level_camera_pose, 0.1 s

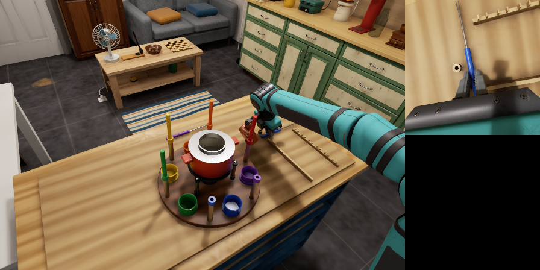R 309 697 776, 32 93 19, 50 1 -87, 12. Camera 726, 2 68 73, 100 -3 0
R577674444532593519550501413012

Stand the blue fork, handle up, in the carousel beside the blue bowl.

R577666443530594518550500413000
